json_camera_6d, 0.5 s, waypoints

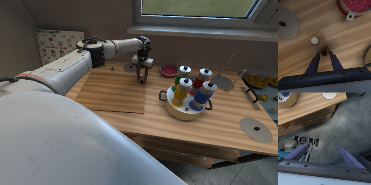R 400 259 108, 0 66 75, 81 44 -39, 128. L 21 -97 760, 0 66 75, 92 30 -26, 42. Base. Head 36 49. Camera 557, 0 -66 -75
{"right": {"position": [0.400, 0.259, 0.108], "rotation": [0.590, -0.607, 0.533, 0.808, 0.443, -0.390], "gripper": 0.128}, "left": {"position": [0.021, -0.097, 0.760], "rotation": [0.398, -0.686, 0.610, 0.918, 0.300, -0.260], "gripper": 0.042}, "base": [0.000, 0.000, 0.000], "head": [0.630, 0.849]}

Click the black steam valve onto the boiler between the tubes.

{"right": {"position": [0.399, 0.258, 0.108], "rotation": [0.590, -0.607, 0.533, 0.808, 0.443, -0.390], "gripper": 0.128}, "left": {"position": [0.020, -0.092, 0.766], "rotation": [0.399, -0.690, 0.604, 0.917, 0.301, -0.261], "gripper": 0.012}, "base": [0.000, 0.000, 0.001], "head": [0.629, 0.849]}
